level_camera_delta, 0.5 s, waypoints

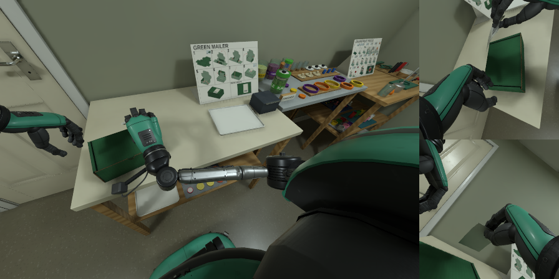R -217 303 329, -52 34 78, -18 -94 28, 0, tips 14 42 123, 20 52 125, 4 54 125, -12 49 120, -28 50 110. L -378 341 246, -3 100 -7, -39 -8 -92, 24, tips 15 -27 125, 21 -67 126, 4 -66 125, -12 -67 122, -28 -69 109. Base. Head -30 42. Camera 485, 5 75 66, 100 -7 0

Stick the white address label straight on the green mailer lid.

R462501480500497500500t501512496i500491496m500495497r500500500l500500500 L500500500500500500501t500499500i500499500m500500500r500500500l500500500
